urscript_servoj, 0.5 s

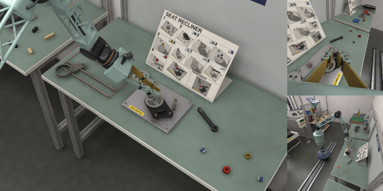R joints 26 55 105 -95 46 -27, 706 -596 1022, -3 -78 -63, -100 4 0, 17. Torso joints 294. Base. Camera -339 -709 2242, 63 10 -77, 16 -99 0
servoj([0.4520, 0.9560, 1.8263, -1.6643, 0.7977, -0.4669])
rq_move(231)
set_torso([0.294])
set_base([0.000, 0.000, 0.0000])

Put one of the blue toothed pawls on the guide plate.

servoj([0.4049, 1.0015, 1.8237, -1.7279, 0.7916, -0.4060])
rq_move(244)
set_base([0.000, 0.000, -0.0002])
